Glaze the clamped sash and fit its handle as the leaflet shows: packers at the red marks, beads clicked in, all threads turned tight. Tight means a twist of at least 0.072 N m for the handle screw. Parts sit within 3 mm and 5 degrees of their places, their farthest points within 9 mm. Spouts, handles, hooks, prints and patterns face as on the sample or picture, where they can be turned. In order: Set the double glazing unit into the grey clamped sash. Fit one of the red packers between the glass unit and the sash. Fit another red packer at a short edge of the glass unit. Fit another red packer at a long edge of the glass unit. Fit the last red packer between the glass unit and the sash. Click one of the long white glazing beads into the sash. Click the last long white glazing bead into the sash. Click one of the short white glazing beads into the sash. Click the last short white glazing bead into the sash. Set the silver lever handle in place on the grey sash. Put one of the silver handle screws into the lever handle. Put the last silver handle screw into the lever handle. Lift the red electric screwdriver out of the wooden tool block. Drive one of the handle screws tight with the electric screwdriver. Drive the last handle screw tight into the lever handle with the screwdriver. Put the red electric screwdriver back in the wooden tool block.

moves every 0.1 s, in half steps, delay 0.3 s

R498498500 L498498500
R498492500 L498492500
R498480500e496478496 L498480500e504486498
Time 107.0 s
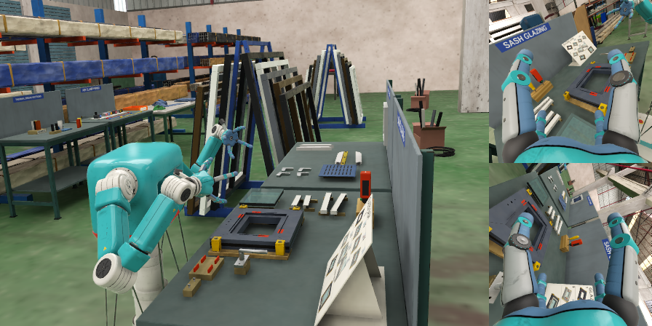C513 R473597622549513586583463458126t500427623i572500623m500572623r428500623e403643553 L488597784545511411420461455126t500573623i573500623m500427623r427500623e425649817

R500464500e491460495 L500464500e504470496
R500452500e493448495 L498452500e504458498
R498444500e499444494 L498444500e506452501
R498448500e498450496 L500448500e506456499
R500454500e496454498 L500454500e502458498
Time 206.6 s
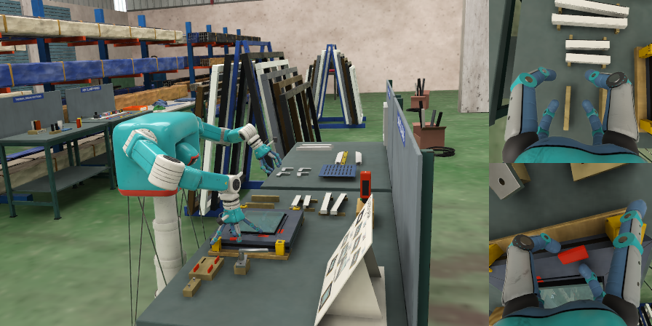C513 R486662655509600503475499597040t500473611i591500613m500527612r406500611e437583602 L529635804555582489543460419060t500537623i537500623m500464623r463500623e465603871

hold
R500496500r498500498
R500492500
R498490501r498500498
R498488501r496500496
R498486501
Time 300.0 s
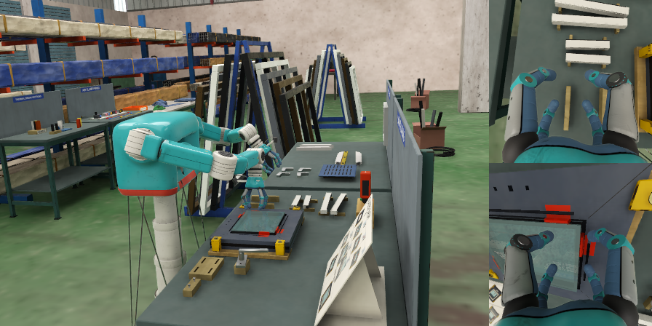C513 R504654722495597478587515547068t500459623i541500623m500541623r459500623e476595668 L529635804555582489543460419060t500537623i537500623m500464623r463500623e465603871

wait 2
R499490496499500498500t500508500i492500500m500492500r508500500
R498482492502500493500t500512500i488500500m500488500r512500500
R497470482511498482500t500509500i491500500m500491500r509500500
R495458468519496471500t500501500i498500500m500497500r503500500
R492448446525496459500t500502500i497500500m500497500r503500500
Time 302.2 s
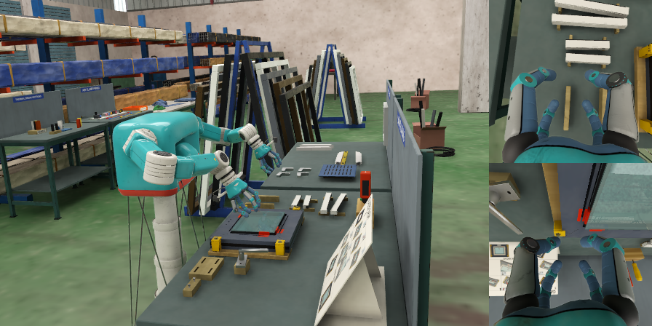C513 R500634651555583490572459556044t500471623i528500623m500529623r471500623e430577598 L529634804555582489543460419060t500537623i537500623m500464623r463500623e465603871

R497494482
R498496494
hold
hold
B500500497
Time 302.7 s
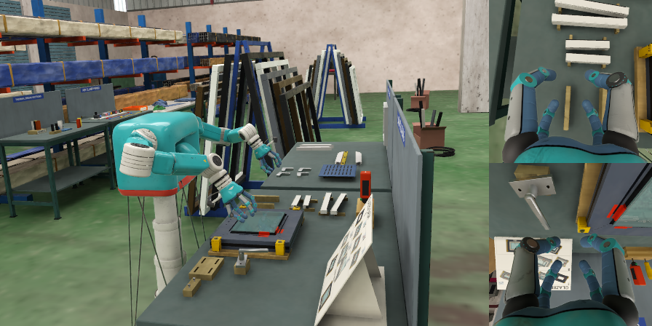C513 R497632636557581488571458557044t500471623i528500623m500529623r471500623e417570594 L529634804555582489543460419060t500537623i537500623m500464623r463500623e465603871

B500500488
B500500474
L497496499 B500500460
R496498499 L499496498 B500498448
L501498497 B499497439
R499498498 B499496430
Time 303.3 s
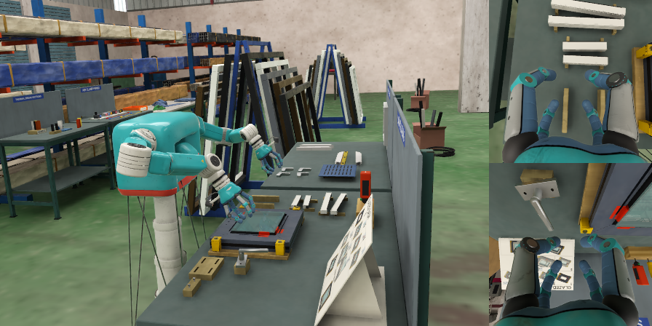C513 R494632634557581486573458554044t500471623i528500623m500529623r471500623e412570594 L532635800555582487540460418060t500537623i537500623m500464623r463500623e469603870

B500494425
R499498498 L499498498 B500492424
R501500497 B500491424
B500489426
B500486432
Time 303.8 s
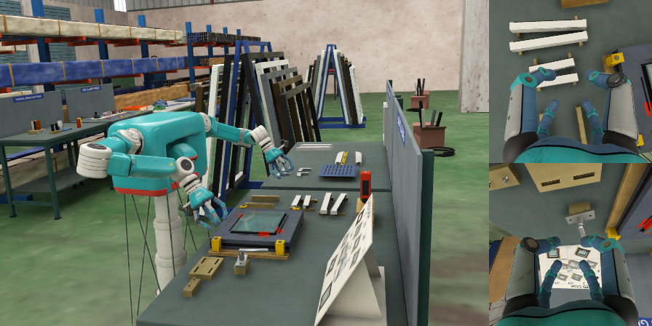C513 R468632619552581474583458537044t500471623i528500623m500529623r471500623e380570598 L542634773551582475521460411060t500537623i537500623m500464623r463500623e497603854

B501484440
B501483446
L500498500 B502481458
R501498501 B503480471
R503498500 L502498501 B503479486
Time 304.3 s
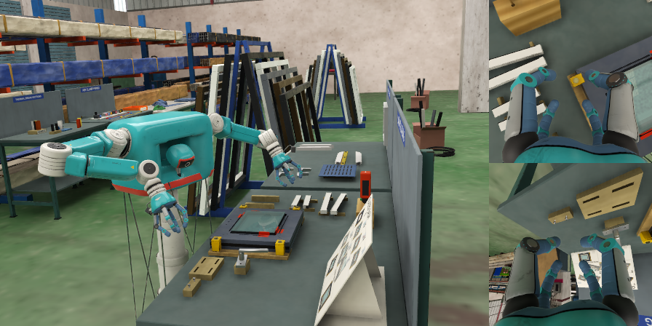C513 R436632609544581462590458515044t500471623i528500623m500529623r471500623e345570612 L546634739543582463498460408060t500537623i537500623m500464623r463500623e523603829

hold
L498496506
hold
hold
hold
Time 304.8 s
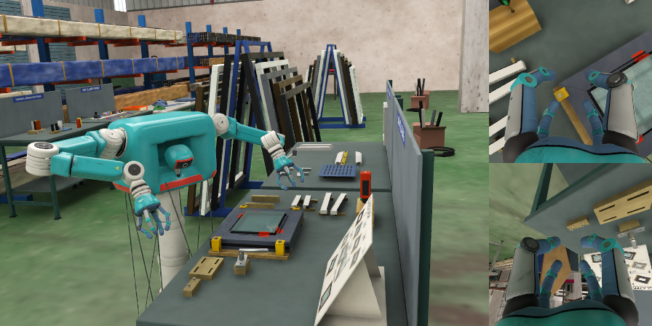C513 R425633607540581458591458506044t500471623i528500623m500529623r471500623e334570618 L546635727539582459489460409060t500537623i537500623m500464623r463500623e531603819

hold
hold
B500500500 E503500
E523500
E554500
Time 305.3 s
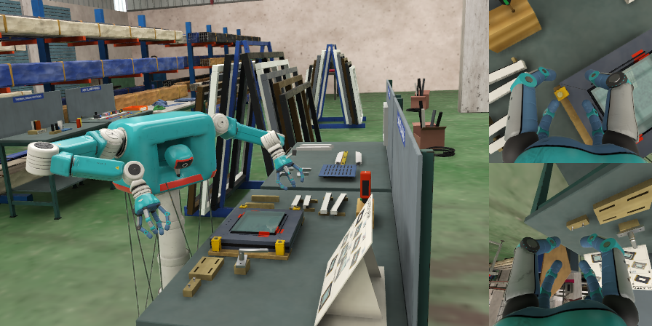C513 R425632607540581458591458506044t500471623i528500623m500529623r471500623e334570618 L546634727539582459489460409060t500537623i537500623m500464623r463500623e531603819

E586500
E605500
E604500
E584500
E551500
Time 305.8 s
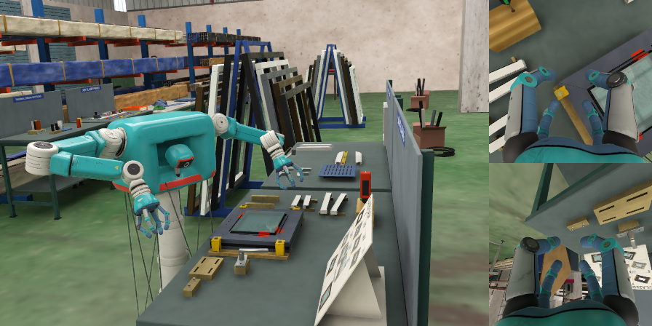C513 R424632607540581458591458506044t500471623i528500623m500529623r471500623e334570618 L546634727539582459489460409060t500537623i537500623m500464623r463500623e531603819

hold
hold
L499498503
hold
hold
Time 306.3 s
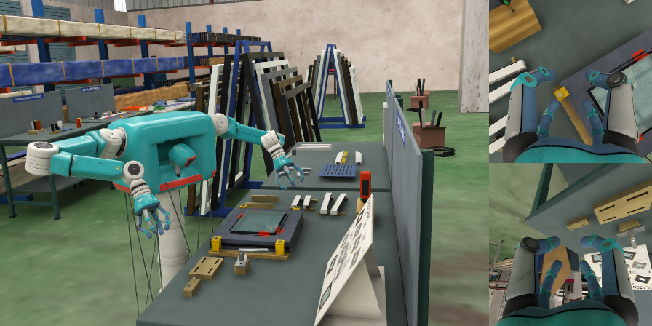C513 R425632607540581458591458506044t500471623i528500623m500529623r471500623e334570618 L546634727539582459489460409060t500537623i537500623m500464623r463500623e531603819

hold
L507500510503496501500t500499500i498500500m500502500r502500500
L517506522503492503500t500494499i491500498m500509498r509500498
L533514540505486503500t500497499i495500499m500504499r504500499
L548520554509480501500t500500501i501500500m500499500r499500500
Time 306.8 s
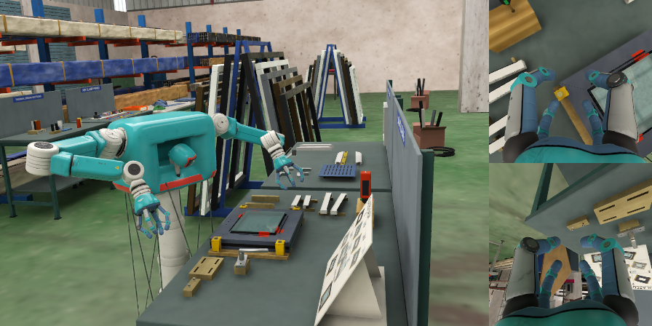C513 R425632607540581458591458506044t500471623i528500623m500529623r471500623e334570618 L546635727539582459489460409060t500537623i537500623m500464623r463500623e531603819

L559524570509474501500t500502501i504500501r496500501
L569526581507470502500r497500501
L573522586508470504500
L575516588507472510500
L575516588508472520500
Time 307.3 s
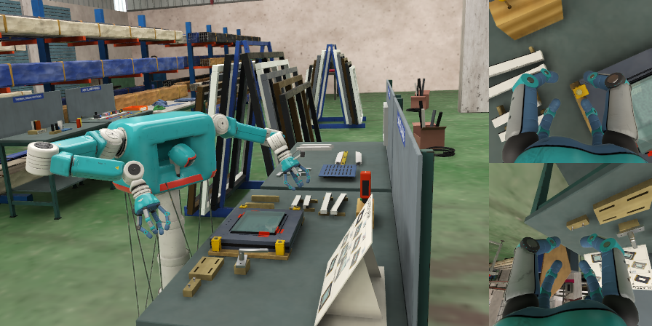C513 R425632607540581458591458506044t500471623i528500623m500529623r471500623e334570618 L556639739543585470504465406055t500535623i534500623m500466623r466500623e529599827

L574522582509472531500
L569534573511476541500
L559546563512480545500
L543552545510486539500
L530554528507490529500
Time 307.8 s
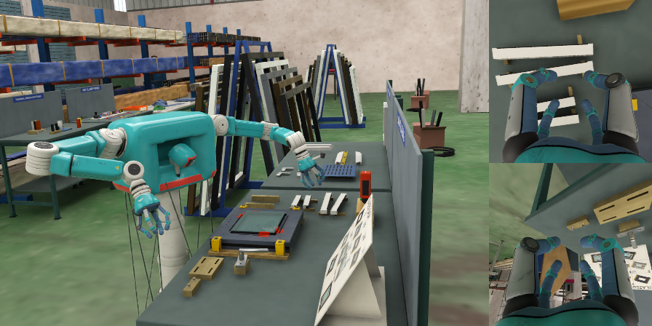C513 R425632607540581458591458506044t500471623i528500623m500529623r471500623e334570618 L576645763535593488533476409057t500535623i535500623m500465623r465500623e526592834

L517548514505494515500
L508538506
L503524501
L503512501500500500500
L500506500
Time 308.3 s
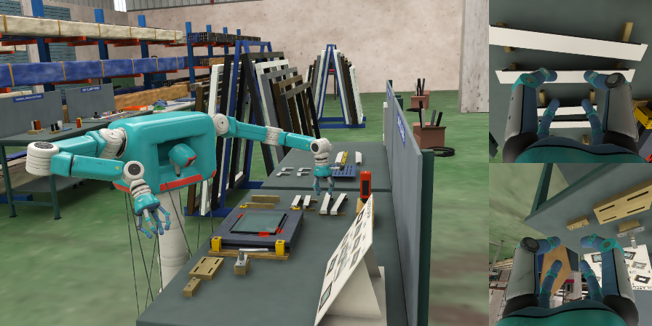C513 R425632607540581458591458506044t500471623i528500623m500529623r471500623e334570618 L586659774506600498549495413057t500535623i535500623m500465623r465500623e531598824

hold
hold
hold
L501502504
L504510507
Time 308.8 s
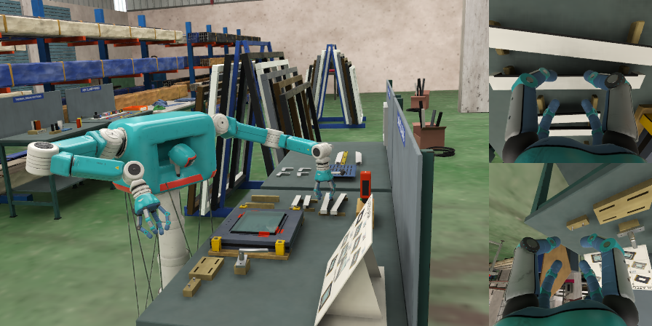C513 R425632607540581458591458506044t500471623i528500623m500529623r471500623e334570618 L586663774506600498549496413057t500535623i535500623m500465623r465500623e531600823

L504518507
L502520508500498500500
L501516504
L501510502
L500504500
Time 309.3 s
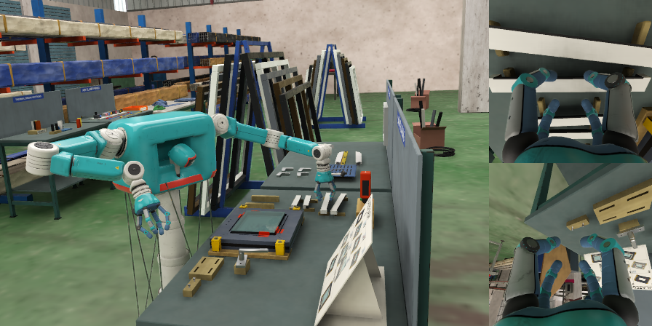C513 R425632607540581458591458506044t500471623i528500623m500529623r471500623e334570618 L587666775506600498550496413057t500535623i535500623m500465623r465500623e530601823

hold
hold
hold
Lt500494500i495500500m500505500r505500500
hold
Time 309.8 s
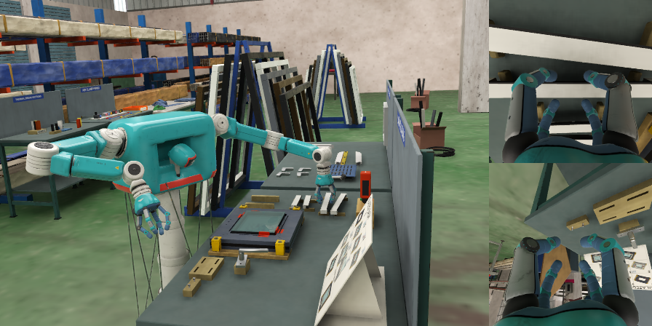C513 R425632607540581458591458506044t500471623i528500623m500529623r471500623e334570618 L587669776506600498550496414057t500535623i535500623m500465623r465500623e530602822

Li495500500r505500500
Lt500494500i495500500m500505500r505500500
Lt500494500i495500500m500504500r505500500
Li495500500m500504500r505500500
Lt500501499i495500500m500505500r501500500
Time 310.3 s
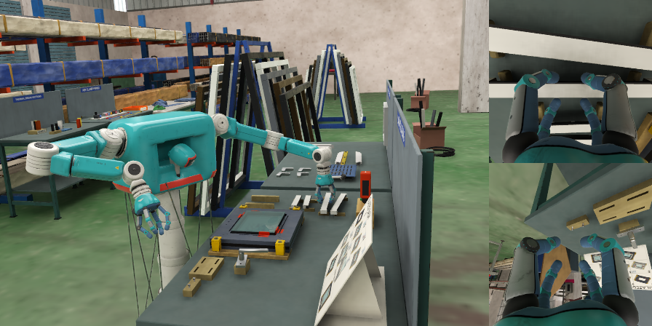C513 R425632607540581458591458506044t500471623i528500623m500529623r471500623e334570618 L587669776506600498550496414047t500530623i531500623m500469623r469500623e530602822

Lt500499499i499500500m500501500r501500500
Lt500489496i488500495m500512496r513500495
Lt500480492i476500488m500524489r525500488
Lt500476488i468500482m500532482r533500482
Li470500483m500529484r530500483
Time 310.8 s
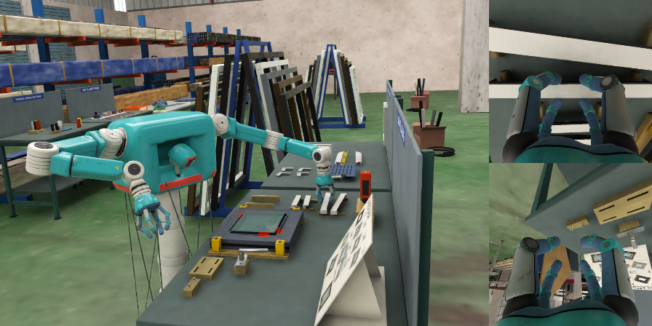C513 R425632607540581458591458506044t500471623i528500623m500529623r471500623e334570618 L587669776506600498550496414041t500527623i527500624m500472623r472500624e530602822

hold
hold
L498492501
L498484501
L500464500500502500500
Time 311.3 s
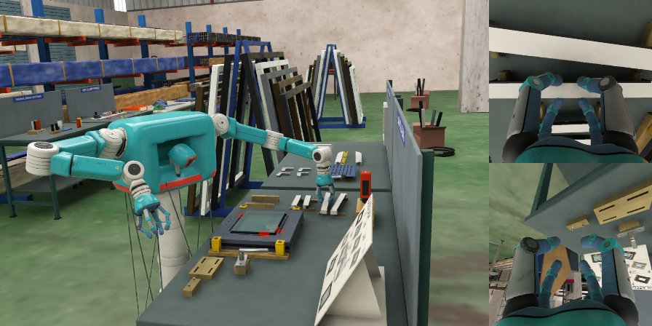C513 R425632607540581458591458506044t500471623i528500623m500529623r471500623e334570618 L587669776506600498550496414034t500522622i525500623m500475622r475500622e530602822

L497444497500506500500e504482507
L490426486502516499500
L479422473503530501500
L467428456503548503500
L456440440504562505500
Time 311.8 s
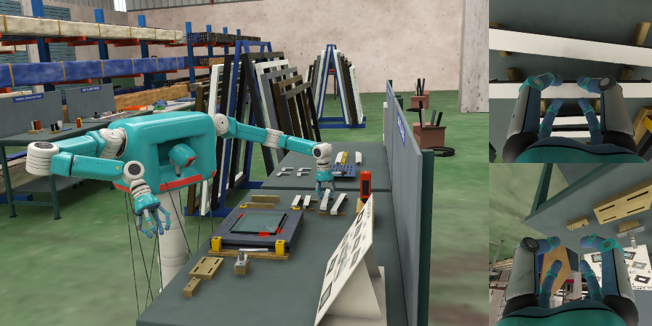C513 R425632607540581458591458506044t500471623i528500623m500529623r471500623e334570618 L587662775506600498548496413034t500522622i525500623m500475622r475500622e531600823

L454454433506572505500
L452464427504576505500
L450476427502576508500
L448484428502576508500
L450492427500576506500
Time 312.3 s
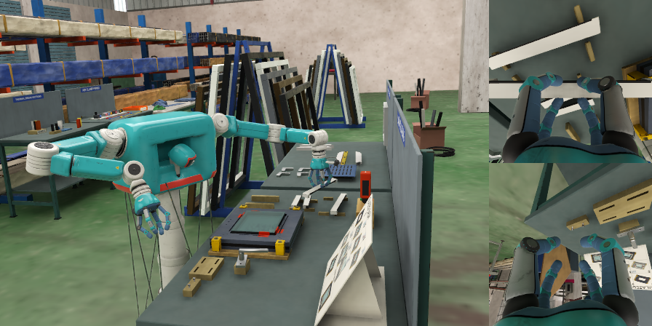C513 R425632607540581458591458506044t500471623i528500623m500529623r471500623e334570618 L579646762502600500504500400034t500522622i525500623m500475622r475500622e534593820

L450494426498578507500e510518445
L450496426499576509500
L450496427498576507500
L450496427496576508500
L448496428494576508500
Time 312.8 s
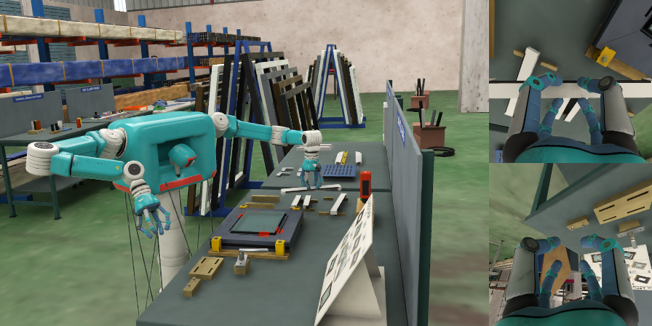C513 R425632607540581458591458507044t500471623i528500623m500529623r471500623e334570618 L565643742495600501437498422034t500522622i525500623m500475622r475500622e538595807

L448496428494576508500e507490435
L450496427494576508500
L450496427492578509500
L450498427490576509500
L450500427490576509500
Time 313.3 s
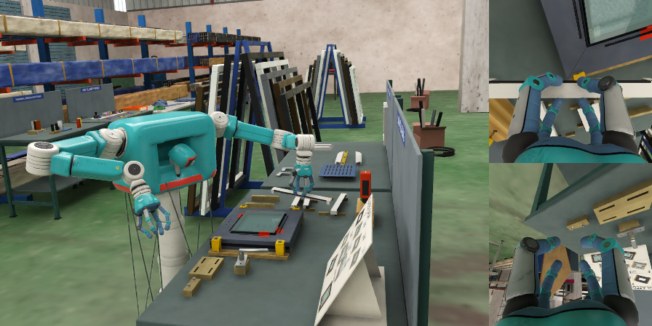C513 R425632607540581458591458506044t500471623i528500623m500529623r471500623e334570618 L552643723488599503402489482034t500522622i525500623m500475622r475500622e540597790

L450502427490576509500
L451504429488574510500
L454506433488570510500
L460512445490558507500
L471516459491544505500
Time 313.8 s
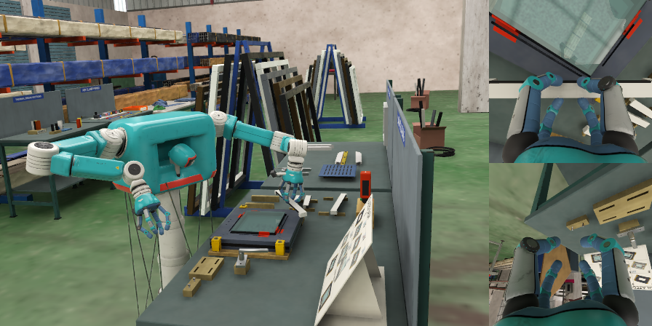C513 R425632607540581458591458506044t500471623i528500623m500529623r471500623e334570618 L539644702482598506416482551034t500522622i525500623m500475622r475500622e538596770

L482522476495526504500
L493522490497512503500
L497518497
L498510501
hold
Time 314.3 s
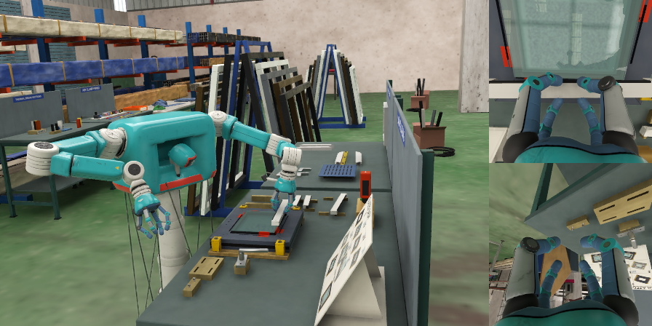C513 R425632607540581458591458506044t500471623i528500623m500529623r471500623e334570618 L530649689478597507450483585034t500522622i525500623m500475622r475500622e533597756

L499498503
hold
hold
hold
L506502500505500509500
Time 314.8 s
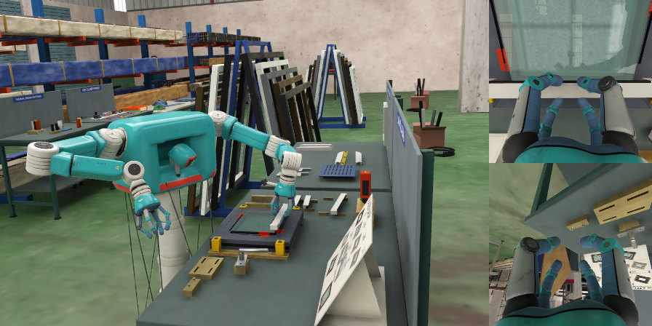C513 R425632607540581458591458506044t500471623i528500623m500529623r471500623e334570618 L530652689477597507452483586034t500522622i525500623m500475622r475500622e532599756

L515508502508500519500
L511510501507500515500
L504510501
L498510501
L499508503
L497508503
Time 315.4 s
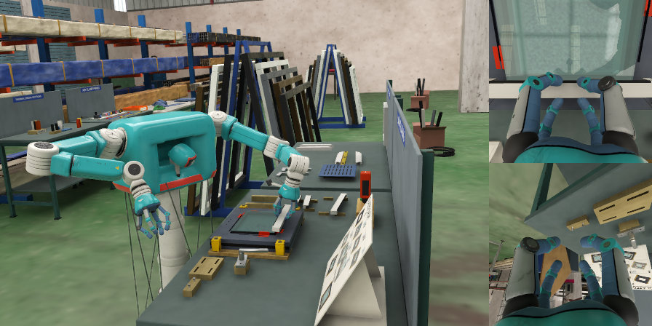C513 R425632607540581458591458506044t500471623i528500623m500529623r471500623e334570618 L532654689469594510453475585034t500522622i525500623m500475622r475500622e530599753

L496506501
L496504501
L498502501
L499504503
hold
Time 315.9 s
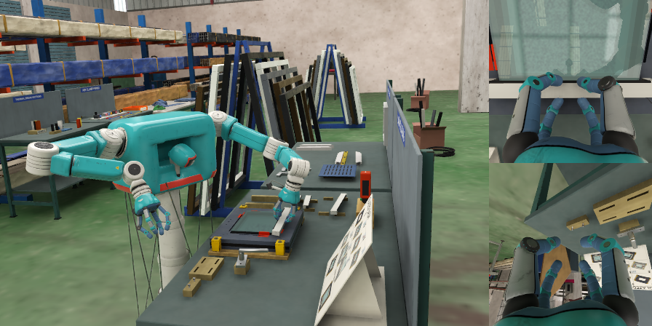C513 R425632607540581458591458506044t500471623i528500623m500529623r471500623e334570618 L532658689469594510453475585034t500522622i525500623m500475622r475500622e530600752

L501504502
L501504502501500504500
hold
hold
L500496500500500500500
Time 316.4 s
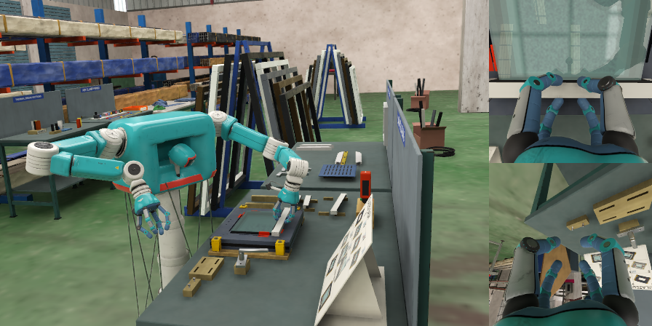C513 R425632607540581458591458507044t500471623i528500623m500529623r471500623e334570618 L531658689470595510453476585035t500523623i525500623m500475622r475500622e530600753

hold
hold
hold
L498496501500500500500
hold
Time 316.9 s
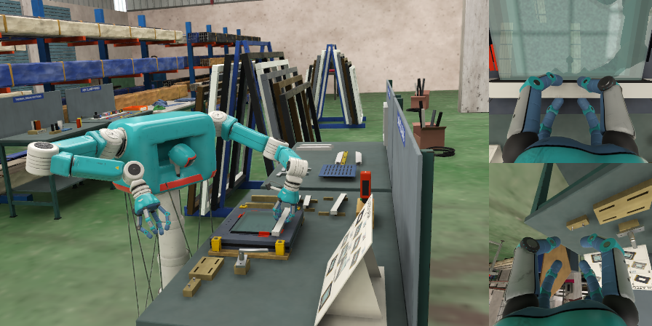C513 R425632607540581458591458506044t500471623i528500623m500529623r471500623e334570618 L531658689471595509453477586034t500523623i525500623m500475622r475500622e530600753

hold
hold
hold
L501500502501500502500t500481490i473500484m500526486r527500486
L499504503502500506500t500492495i485500492m500514494r515500494
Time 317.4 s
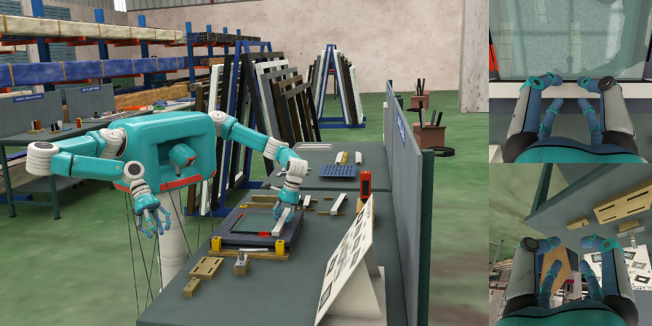C513 R425632607540581458591458506044t500471623i528500623m500529623r471500623e334570618 L531658689471595509453477586034t500523623i525500623m500475622r475500622e530600753

Lt500504500i501500499m500499500r499500500
L499504503t500509501i507500500m500494502r494500502
L499502503t500510501i508500500m500492502r492500502
Li507500500
Lt500502500i503500500m500497500r497500500
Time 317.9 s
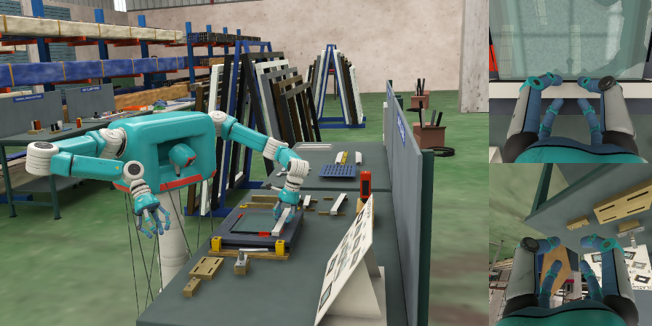C513 R425632607540581458591458506044t500471623i528500623m500529623r471500623e334570618 L531658689469595510454476585035t500523623i525500623m500475622r475500621e530600753

hold
Li499500500
L499494503
L499486503
L499478503
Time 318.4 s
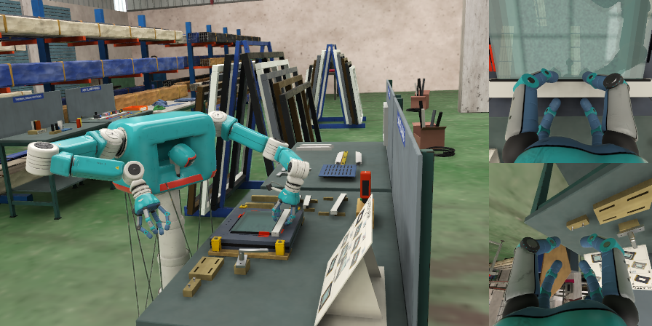C513 R425632607540581458591458506044t500471623i528500623m500529623r471500623e334570618 L531659689469594510454475585051t500532623i533500623m500468623r468500623e530600752

L494478502499500496500
L487482504496500489500
L480490508494500481500
L472496511492500475500
L476502510492498480500
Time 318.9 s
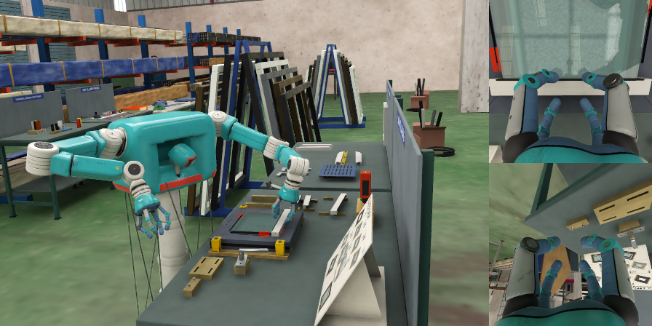C513 R425632607540581458591458506044t500471623i528500623m500529623r471500623e334570618 L531655689469595510454476585050t500532623i532500623m500468623r468500623e531599753

L487508506495500489500
L496512501
L498514501
L498514501
L498518501r500500501
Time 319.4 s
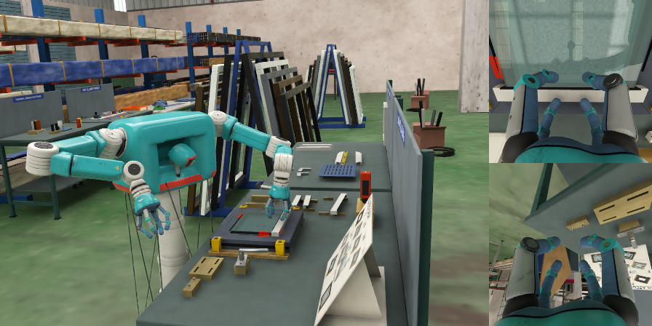C513 R425632607540581458591458506044t500471623i528500623m500529623r471500623e334570618 L526656691486599504451489586050t500532623i532500623m500468623r468500623e533601760

L498522501
L498526501
L499528503m500499502r500500502
hold
Lr500500503
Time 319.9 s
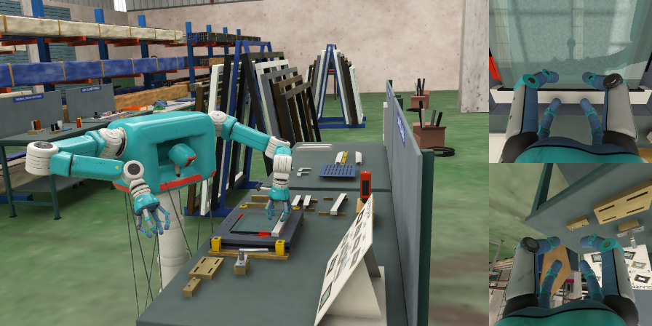C513 R425632607541581458591458507044t500471623i528500623m500529623r471500623e334570618 L526657690487599504451490586050t500532623i532500623m500469622r468500622e533601759

hold
Lr499500503
L499524503t500503500i503500500m500493502r495500503
L499520503m500492502r494500503
L498512501501500504500t500503500i503500500m500491502r493500503
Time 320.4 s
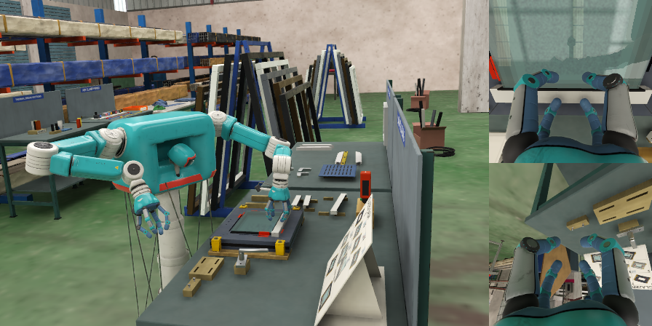C513 R424632607541581458591458507044t500471623i528500623m500529623r471500623e334570618 L526657690488599503451491586049t500532623i532500623m500470622r469500622e533601760

L498498501m500490502r492500503
L501484504498498501500m500489502r491500503
L507468508494494495500
L512458517486484490500m500501500r499500500
L519458528478472482500m500504499r503500498
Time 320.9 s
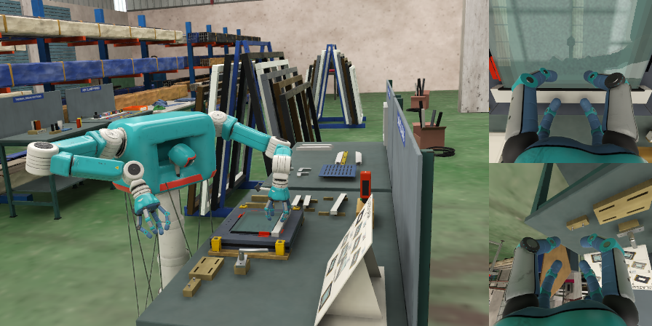C513 R425632607540581458591458506044t500471623i528500623m500529623r471500623e334570618 L526657690488599504451491586055t500535623i535500623m500466623r467500623e533601760

L529468539468460477500m500505499r504500498e521506588
L538474549460450473500e516510604
L545476557456442474500e507512611
L548474560458438480500
L551480564460434487500
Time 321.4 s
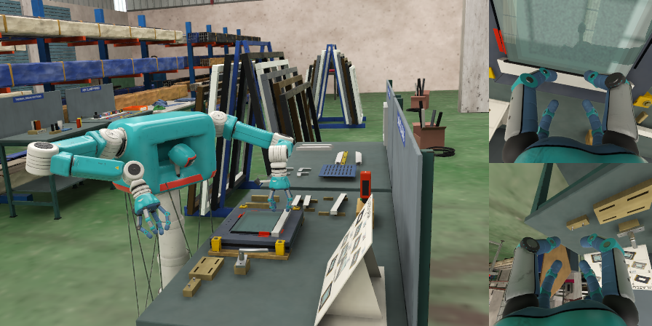C513 R425632607540581458591458506044t500471623i528500623m500529623r471500623e334570618 L531648695502599487434511575059t500535623i535500623m500463624r464500624e538599773

L559484568462430493500
L564488570465428502500
L565492574469428509500
L567496574471428513500
L569498575472426517500e477510555
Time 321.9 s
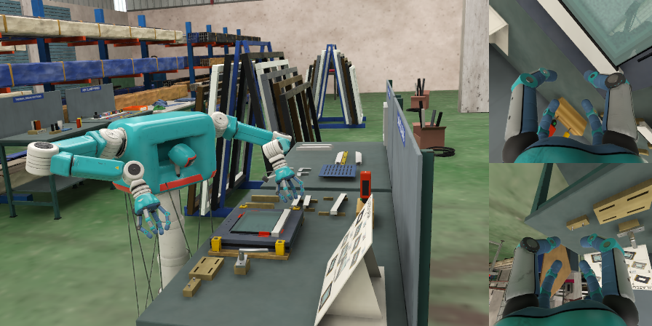C513 R425632607540581458591458506044t500471623i528500623m500529623r471500623e334570618 L546643711535586464411543517058t500535623i535500623m500464623r465500623e537601801

L569500575472426519500
L567500575472426519500
L569498575472428517500
L569500573472428519500
L569504573476428524500
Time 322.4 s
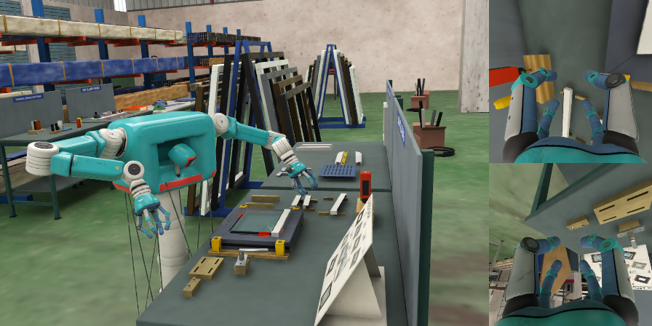C513 R425632607540581458591458506044t500471623i528500623m500529623r471500623e334570618 L564642731548583471420528447058t500535623i535500623m500464623r465500623e532603818

L566510570480430529500
L564518566483432534500
L562528565487434540500e507514475
L558534559492438542500e514514458
L555536554495442545500
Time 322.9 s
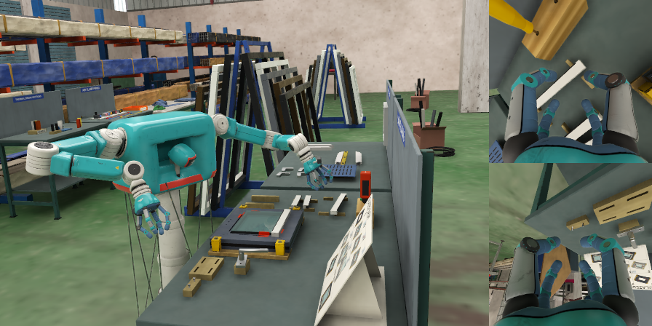C513 R425632607540581458591458507044t500471623i528500623m500529623r471500623e334570618 L582643751547587484470499405058t500535623i535500623m500464623r465500623e529603824

L547538544498450540500
L537542532499462532500
L524542522500476521500
L512540511501490510500
L506532505501496502500
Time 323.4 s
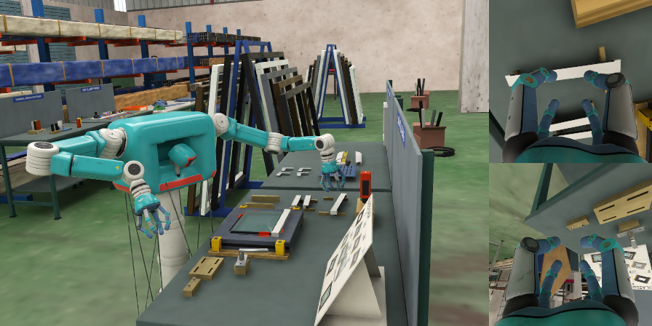C513 R425632607540581458591458507044t500471623i528500623m500529623r471500623e334570618 L597653766516599496528492404058t500535623i535500623m500464623r465500623e533605813

L503520501
L503508501
L500502500
L500500500
hold
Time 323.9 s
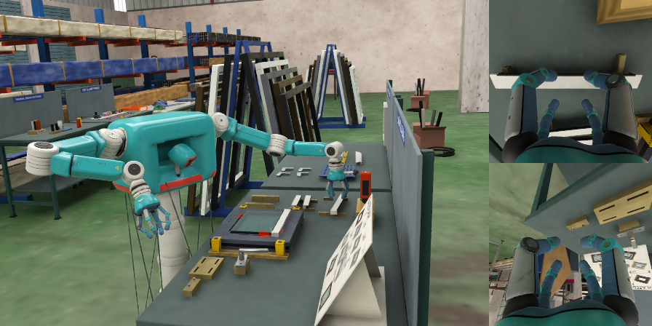C513 R425632607540581458591458506044t500471623i528500623m500529623r471500623e334570618 L600663769506600498540495409058t500535623i535500623m500464623r465500623e534606805

hold
hold
L499502503
L502510506
L502518508
